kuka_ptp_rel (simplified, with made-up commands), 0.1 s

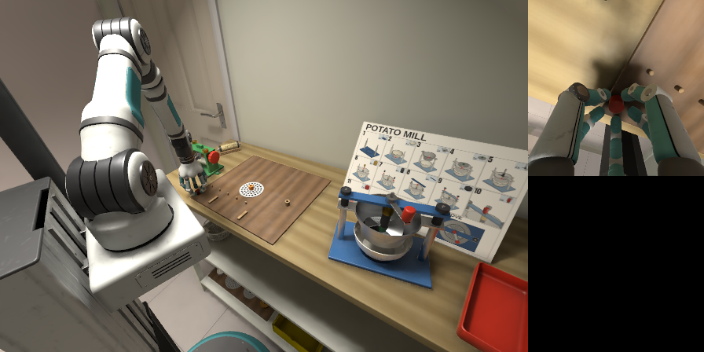R joints -62 48 105 0 27 163, 297 452 1033, 0 0 -100, -18 -98 0, 37, tips 0 -26 146, 25 -8 146, 16 21 147, -15 21 147, -25 -8 147. Torso joints 956. Base. Camera 96 -456 1650, 44 70 -56, 81 -58 -10

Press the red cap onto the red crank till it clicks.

PTP_REL {A1 0.00, A2 0.29, A3 -0.09, A4 0.00, A5 -0.20, A6 0.00}
GRIP(36.9)
